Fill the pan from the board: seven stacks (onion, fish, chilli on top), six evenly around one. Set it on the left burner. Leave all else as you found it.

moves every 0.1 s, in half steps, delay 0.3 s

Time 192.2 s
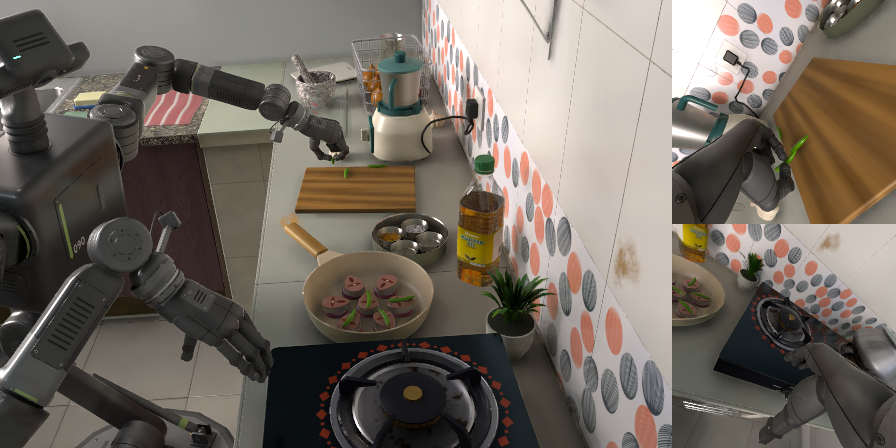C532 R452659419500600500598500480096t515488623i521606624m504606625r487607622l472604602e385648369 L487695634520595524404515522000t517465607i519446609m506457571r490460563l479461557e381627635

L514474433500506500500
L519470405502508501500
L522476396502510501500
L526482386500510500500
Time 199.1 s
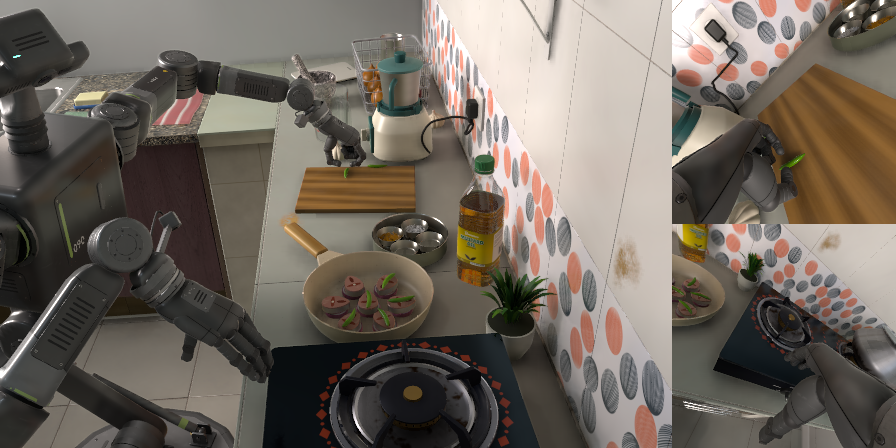C532 R452660419500600500598500480096t515488623i521606624m504606625r487607622l472604602e384648369 L494698629500600500401500516010t518471606i518436607m506457574r490460566l479461559e395630634

hold
Lt500498500i501505500
L499498497t500497500i500505500
Lt500501500i499500500
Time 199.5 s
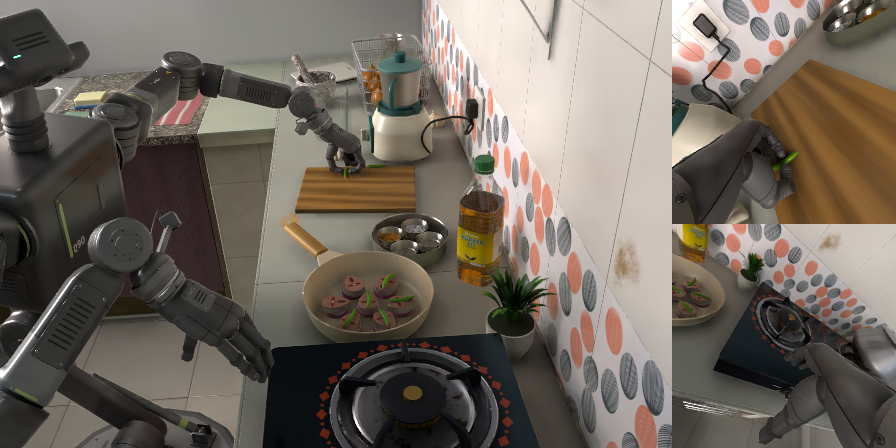C532 R452660419500600500598500480096t515488623i521606624m504606625r487607622l472604602e385648369 L494703629500600500402500518002t518466606i518441608m507457574r490460566l479461559e397631633

Lt500501499i500500499m500500499r500500499l500500499
Lm500500498r500500498
L500490500t500498499i500502500m500500497l500500498
L498480499r500499498
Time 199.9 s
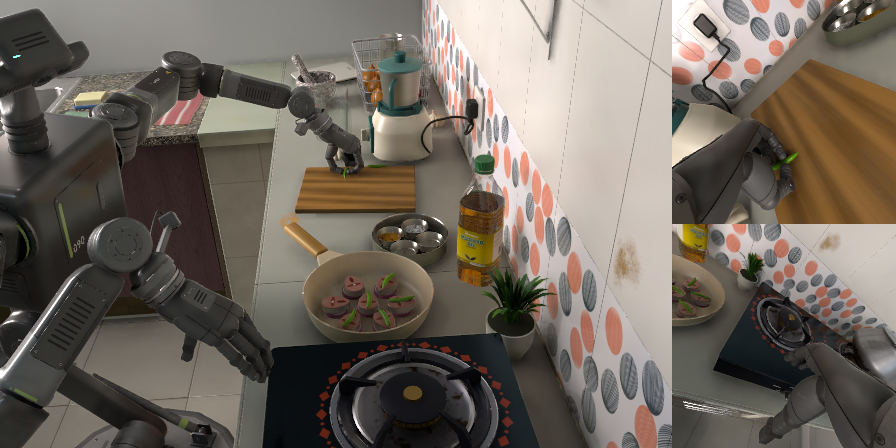C532 R452660419500600500598500480096t515488623i521606624m504606625r487607622l472604602e384648369 L494703629500600500402500518000t517465607i519445608m507457574r490460566l479461559e397631633

L499460497
L499450497
L501462498t500498499i500502499r500500499
hold
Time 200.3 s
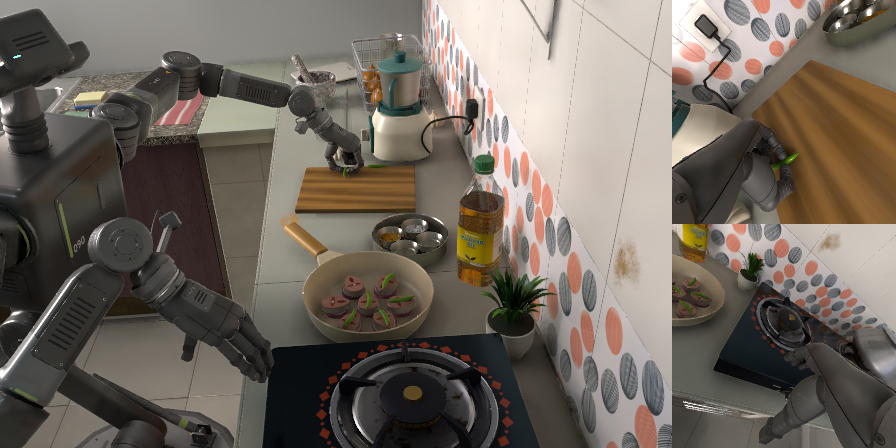C532 R452660419500600500598500480096t515488623i521606624m504606625r487607622l472604602e385648369 L494702629500600500402500518000t517466606i519445608m507457571r490460564l479461558e396631633

hold
L498498499
L498494493
L500484468500498500500
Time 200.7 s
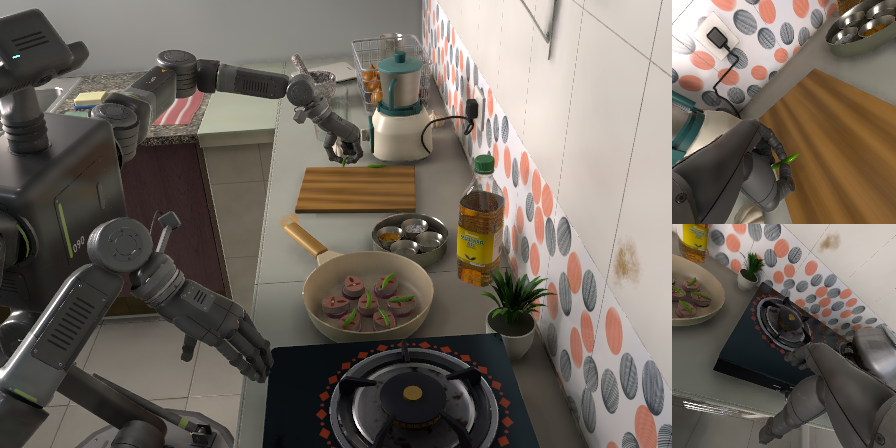C532 R452660419500600500598500480096t515488623i521606624m504606625r487607622l472604602e384648369 L494695629500600500402500518000t517465606i519445608m507457571r490459563l479461557e395630634

L501474439500494500500
L502472412500490500500
L503474398500490500500
L503480391500490500500
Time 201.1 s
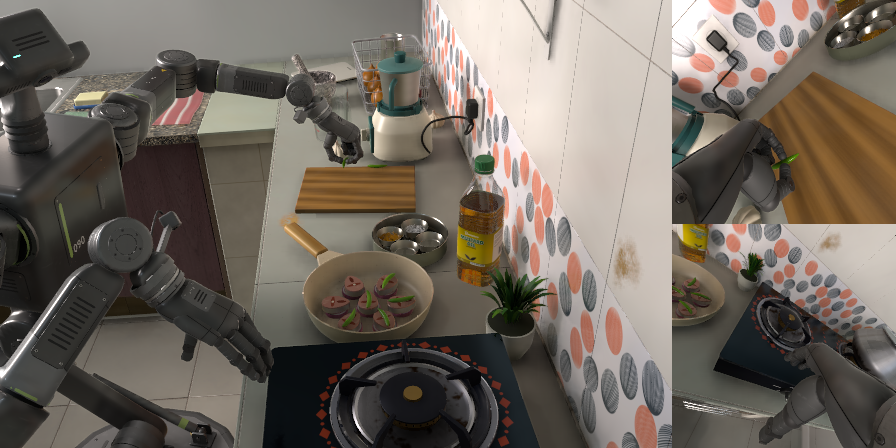C532 R452659419500600500598500480096t515488623i521606624m504606625r487607622l472604602e385648369 L494694625500600500401500517000t517465606i519445608m507457571r490459563l479461557e394630634

L502486387500490500500
L501490389500488500500
L502494387498488499500
L502494387498490499500
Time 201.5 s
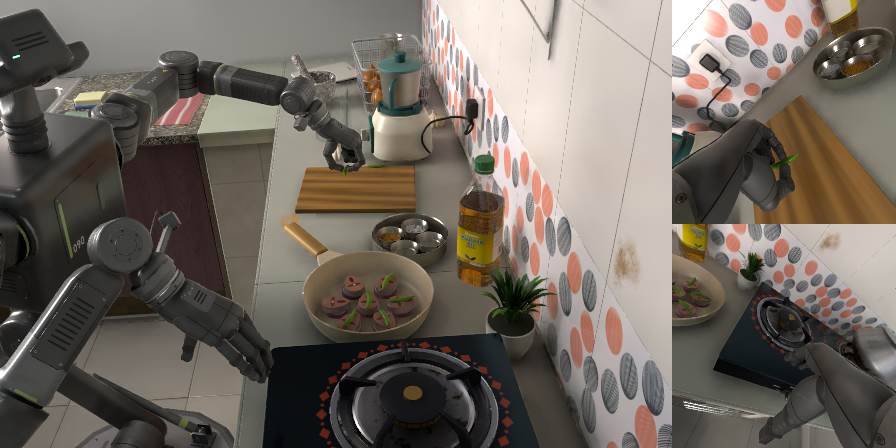C532 R452660419500600500598500480096t515488623i521606624m504606625r487607622l472604602e384648369 L494689604500600500400500510000t517465606i519445608m507457571r490459563l479461557e396630633

L502496387500490500500
L501496389500490500500e572518469
L503496389500490500500e579516461
L503494389500490500500
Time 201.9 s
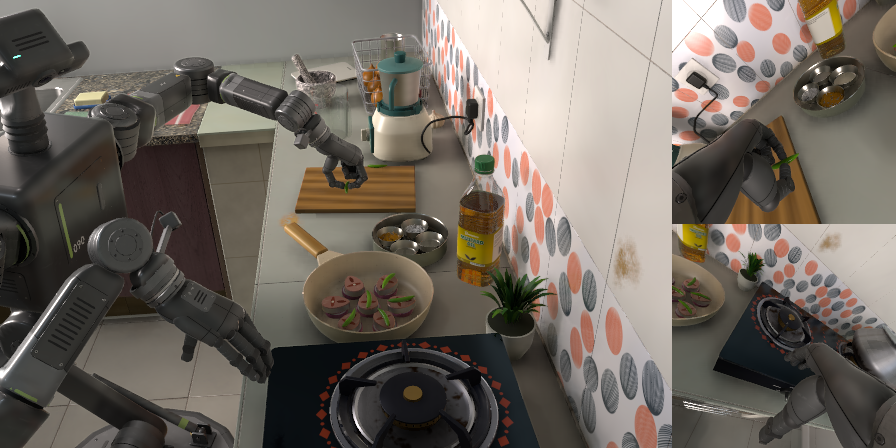C532 R452660419500600500598500480096t515488623i521606624m504606625r487607622l472604602e385648369 L495688581500600500400500502000t517465606i519445608m507457571r490459563l479461557e406634630

L500498386500488500500
L501496389500488500500
L501496391500490500500
L501496389500490500500e580514417
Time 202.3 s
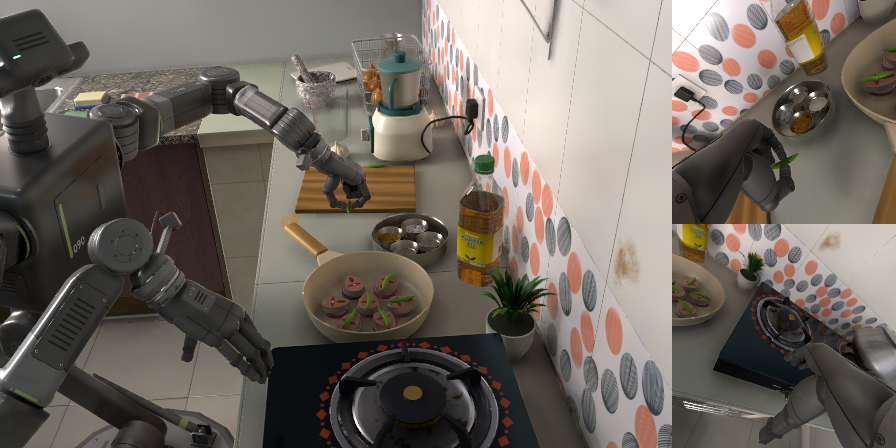C532 R452660419500600500598500480096t515488623i521606624m504606625r487607622l472604602e385648369 L496688561500600500400500496000t517465606i519445608m507457571r490459563l479461557e422638622

L501498389500490500500e577512410
L501504391500490500500e569516403
L500514394500490500500e558520401
L501530403500490500500e546522406
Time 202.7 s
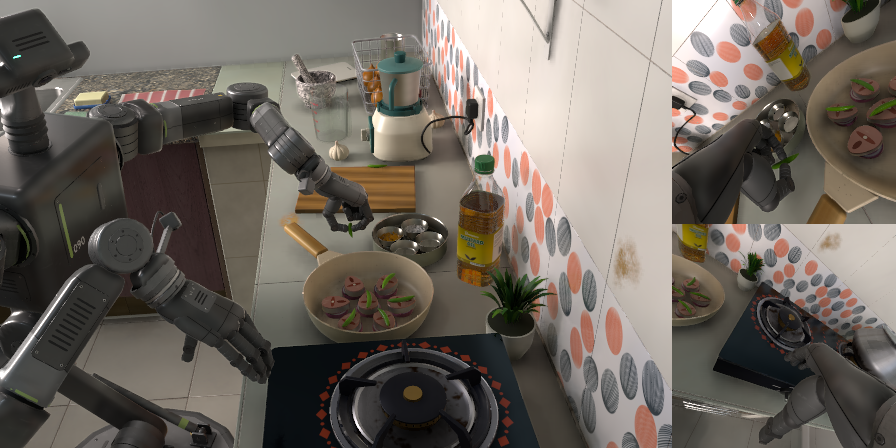C532 R452660419500600500598500480096t515488623i521606624m504606625r487607622l472604602e385648369 L496687535500600500401500486000t517465606i519445608m507457571r490459563l479461557e439642607

L501544420500492500500
L499546451500494500500
L498538482
L498520499
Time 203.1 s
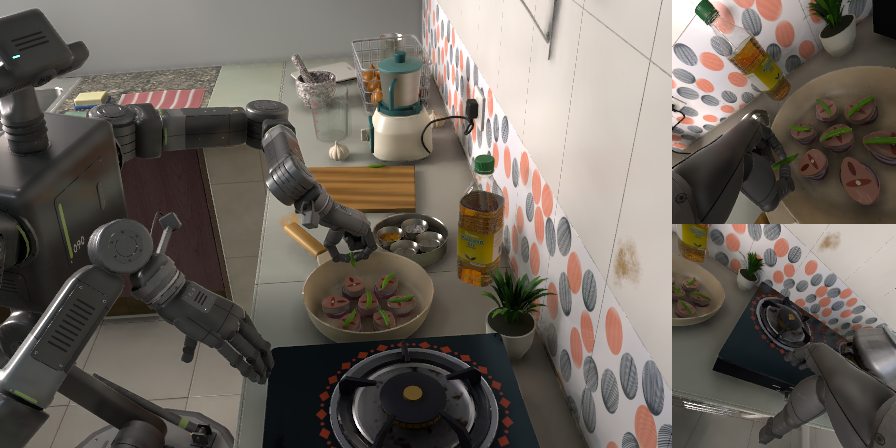C532 R452660419500600500598500480096t515488623i521606624m504606625r487607622l472604602e384648369 L497691515500600500402500480000t517465606i519445608m507457571r490459563l479461557e452646587

hold
hold
L499498502
hold
